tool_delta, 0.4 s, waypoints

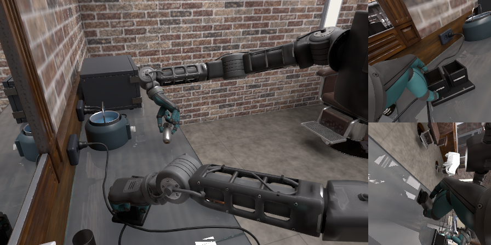R -71 449 809, -13 77 -63, 99 6 -13, 14, tips 15 26 124, 17 68 125, 6 44 64, -10 42 56. L -148 464 442, -20 95 25, 96 25 -16, 35, tips 16 -11 124, 17 -79 125, 6 -45 63, -10 -42 56. Base. Camera 509, -1 46 89, 100 1 0

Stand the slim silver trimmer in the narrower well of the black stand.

R441493507505495444486t502526491i503473490m500501499r500501499 L500501502501500499485t501470494i502529493m500500500r500501500 B500500500
